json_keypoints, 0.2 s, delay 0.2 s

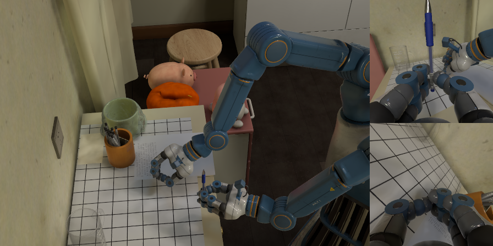R 584 -502 74, 67 -48 -56, -11 -82 57, 0, tips 0 -10 107, 15 5 109, -16 10 113. L 578 -316 119, 40 -92 0, -92 -40 0, 1, tips 0 13 115, 15 -10 120, -15 -11 121. Camera 1230 221 1248, -52 -48 -70, -66 75 -3
{"right": {"points": [503.3, -444.7, 141.2, 585.2, -494.2, 68.0, 583.0, -510.5, 79.3], "thumb": [0.0, -10.3, 106.6], "index": [15.4, 5.0, 109.4], "middle": [-15.9, 9.9, 112.8]}, "left": {"points": [530.4, -206.1, 118.8, 568.6, -320.4, 119.1, 587.7, -312.1, 119.1], "thumb": [0.0, 13.0, 115.5], "index": [15.0, -10.4, 120.5], "middle": [-15.2, -10.6, 120.6]}}

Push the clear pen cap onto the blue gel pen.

{"right": {"points": [463.5, -426.3, 179.2, 559.8, -458.6, 114.4, 560.3, -475.1, 126.6], "thumb": [0.0, -8.3, 105.6], "index": [15.4, 5.0, 109.2], "middle": [-14.2, 3.7, 108.6]}, "left": {"points": [530.0, -206.5, 119.3, 568.6, -320.6, 119.6, 586.9, -312.6, 119.7], "thumb": [0.0, -0.7, 106.8], "index": [14.3, 9.6, 107.5], "middle": [-15.1, 10.4, 107.3]}}
